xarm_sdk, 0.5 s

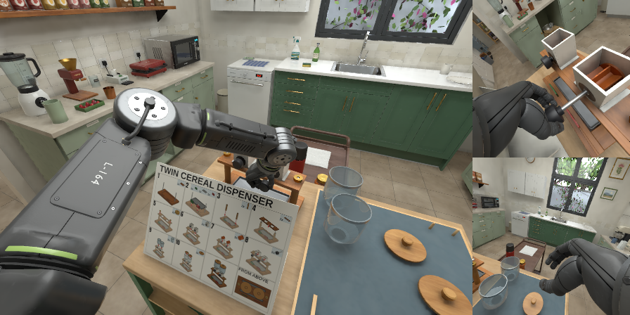R 574 -331 453, 20 50 -84, 98 -8 19, 26, tips 12 20 104, 20 58 105, 5 59 106, -8 34 55, -18 32 50. L 614 163 191, 16 -28 -95, -16 -95 25, 27, tips 13 -18 104, 20 -59 106, 5 -57 105, -9 -36 47, -19 -35 43. Base. Head 25 36. Camera 134 35 655, 73 34 -59, 42 -91 0
right.set_servo_cartesian([574.2, -331.1, 453.0, 167.6, -30.6, 91.8])
right.set_gripper_position(274)
right.move_thumb(12.1, 19.9, 104.2)
right.move_index(19.8, 58.4, 105.3)
right.move_middle(5.5, 58.6, 105.6)
right.move_ring(-8.5, 34.0, 55.4)
right.move_little(-17.7, 32.4, 50.1)
left.set_servo_cartesian([613.6, 162.7, 190.5, 165.0, -11.3, -6.5])
left.set_gripper_position(288)
left.move_thumb(12.9, -18.3, 104.3)
left.move_index(20.5, -59.2, 105.5)
left.move_middle(4.9, -57.2, 105.0)
left.move_ring(-8.9, -35.9, 46.7)
left.move_little(-18.5, -35.1, 42.5)
base.move(0.0, 0.0, 0.0)
head.move(24.8, 36.0)

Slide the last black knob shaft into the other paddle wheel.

right.set_servo_cartesian([574.1, -331.0, 453.2, 167.6, -30.6, 91.8])
right.move_thumb(12.1, 19.1, 104.2)
right.move_index(19.7, 58.2, 105.3)
right.move_ring(-8.6, 34.0, 55.5)
right.move_little(-17.4, 32.4, 50.1)
left.set_servo_cartesian([617.5, 162.5, 191.1, 165.0, -11.4, -6.6])
left.set_gripper_position(134)
left.move_thumb(15.4, -50.3, 92.3)
left.move_index(17.9, -40.5, 99.5)
left.move_middle(4.6, -42.9, 99.0)
left.move_ring(-9.1, -36.1, 46.5)
left.move_little(-18.2, -35.0, 42.5)
base.move(0.0, -0.1, 0.0)
